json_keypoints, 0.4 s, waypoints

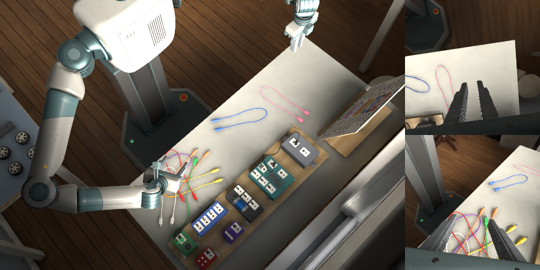R 420 -190 113, -35 62 -70, 87 49 -1, 73. L 424 474 211, 0 0 -100, 1 100 0, 22. Base. Camera 937 -375 1589, -33 21 -92, 68 73 -7
{"right": {"points": [461.7, -264.0, 197.0, 379.0, -212.1, 113.1, 460.5, -166.9, 112.5]}, "left": {"points": [424.2, 474.1, 331.0, 424.2, 495.1, 211.1, 424.0, 453.4, 211.0]}, "base": [0.0, 0.0, 0.000]}

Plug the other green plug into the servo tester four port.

{"right": {"points": [514.6, -262.4, 127.0, 447.1, -188.0, 57.2, 489.0, -165.1, 57.4]}, "left": {"points": [425.1, 473.9, 330.7, 425.1, 495.0, 210.7, 424.9, 453.2, 210.6]}, "base": [0.0, 0.1, 0.000]}
